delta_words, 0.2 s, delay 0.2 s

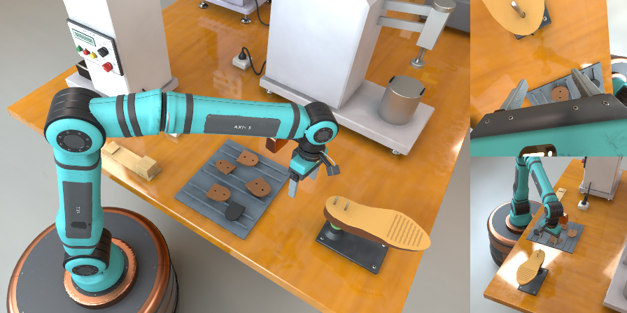R 200 858 624, -3 100 -9, -69 -8 -71, 87. Base. Camera 1001, 1 76 65, 100 -1 0

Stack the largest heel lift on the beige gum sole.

R left 91 down 52 away 68 tipnear 3 cw 8 tipleft 2 B500500500
